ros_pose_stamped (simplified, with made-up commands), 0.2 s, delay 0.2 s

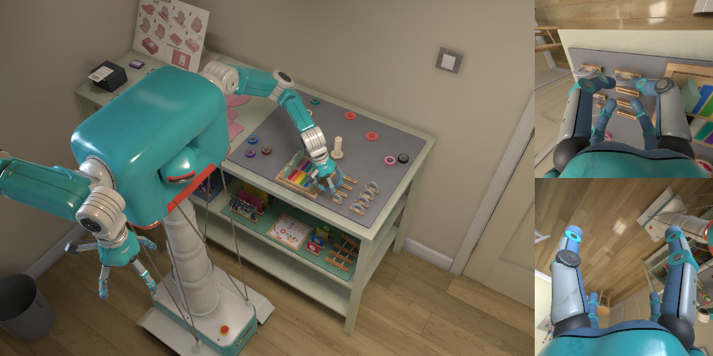R 317 -385 509, 0 0 -100, 0 100 0, 126, tips 0 -73 123, 72 0 123, 0 72 123, -72 0 123. L 398 388 82, 39 2 -92, -63 -72 -28, 34, tips 0 23 123, 24 0 123, 0 -24 123, -23 0 123. Base. Camera 913 -646 1443, -40 52 -75, 81 58 -3
right_pose: {position: {x: 0.3168, y: -0.3851, z: 0.5090}, orientation: {x: 0.000, y: -1.000, z: 0.000, w: 0.001}}
right_gripper: {position: 0.1261}
right_thumb: {thumb_x: 0.0000, thumb_y: -0.0726, thumb_z: 0.1232}
right_index: {index_x: 0.0724, index_y: 0.0000, index_z: 0.1233}
right_middle: {middle_x: 0.0000, middle_y: 0.0724, middle_z: 0.1233}
right_ring: {ring_x: -0.0724, ring_y: 0.0000, ring_z: 0.1233}
left_pose: {position: {x: 0.3978, y: 0.3883, z: 0.0822}, orientation: {x: -0.910, y: 0.362, z: -0.183, w: 0.081}}
left_gripper: {position: 0.0340}
left_thumb: {thumb_x: 0.0000, thumb_y: 0.0235, thumb_z: 0.1228}
left_index: {index_x: 0.0239, index_y: 0.0000, index_z: 0.1229}
left_middle: {middle_x: 0.0000, middle_y: -0.0239, middle_z: 0.1229}
left_ring: {ring_x: -0.0235, ring_y: 0.0000, ring_z: 0.1229}
base: {forward: 0.0000, left: 0.0000, turn_left: 0.000}

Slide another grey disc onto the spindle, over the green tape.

right_pose: {position: {x: 0.3169, y: -0.3851, z: 0.5091}, orientation: {x: 0.000, y: -1.000, z: 0.000, w: 0.000}}
right_index: {index_x: 0.0723, index_y: 0.0000, index_z: 0.1233}
right_middle: {middle_x: 0.0000, middle_y: 0.0723, middle_z: 0.1233}
right_ring: {ring_x: -0.0723, ring_y: 0.0000, ring_z: 0.1233}
left_pose: {position: {x: 0.4040, y: 0.3885, z: 0.0684}, orientation: {x: -0.910, y: 0.362, z: -0.184, w: 0.081}}
left_gripper: {position: 0.0230}
left_thumb: {thumb_x: 0.0000, thumb_y: 0.0166, thumb_z: 0.1233}
left_index: {index_x: 0.0168, index_y: 0.0000, index_z: 0.1231}
left_middle: {middle_x: 0.0000, middle_y: -0.0168, middle_z: 0.1231}
left_ring: {ring_x: -0.0164, ring_y: 0.0000, ring_z: 0.1230}
